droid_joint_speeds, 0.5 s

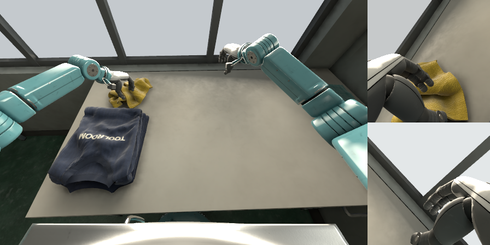R joints 71 28 -54 72 37 -49 26, 730 -180 933, 31 7 -95, 92 21 32, 47, tips 15 16 124, 21 78 125, 4 78 125. L joints 76 40 -73 66 72 -47 2, 664 271 834, 0 0 -100, -92 39 0, 49, tips 15 -15 124, 21 -79 125, 4 -79 125. Torso joints 262. Base. Head 0 55. Camera 158 0 1306, 57 0 -82, 0 -100 0

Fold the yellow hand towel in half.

[0.00, 0.00, 0.00, 0.00, 0.00, 0.00, 0.00, 0.52, 0.000, 0.000, 0.000, 0.000, 0.000, 0.000, 0.000, 0.000, 0.000, -0.13, -0.05, -0.04, 0.01, -0.34, 0.12, 0.46, 0.59, 0.000, 0.000, 0.000, 0.000, 0.002, 0.001, 0.000, 0.004, 0.000, 0.000, 0.000, 0.000, 0.000, 0.00, 0.00]
